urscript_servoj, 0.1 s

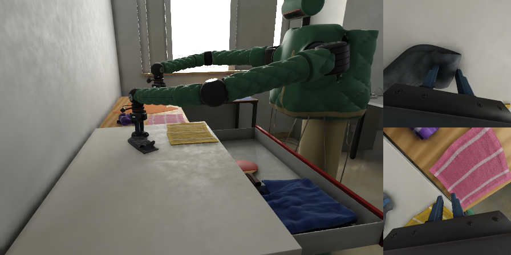R joints 89 54 -95 95 89 -84 69, 830 -363 964, -1 0 -100, -46 -89 0, 20. L joints 77 7 -87 57 78 -84 29, 955 -90 846, 0 1 -100, -37 -93 -1, 41. Torso joints 692. Base. Camera 841 1187 1285, -14 -94 -32, -99 15 -2
servoj([1.5589, 0.9390, -1.6629, 1.6546, 1.5470, -1.4689, 1.1980]) # right
rq_move(209) # right
servoj([1.3496, 0.1189, -1.5267, 0.9923, 1.3628, -1.4641, 0.5002]) # left
rq_move(159) # left
set_torso([0.692])
set_base([0.000, 0.000, 0.0000])

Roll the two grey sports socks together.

servoj([1.3467, 0.1174, -1.5268, 0.9879, 1.3613, -1.4616, 0.4977]) # left
set_base([0.000, 0.000, 0.0005])
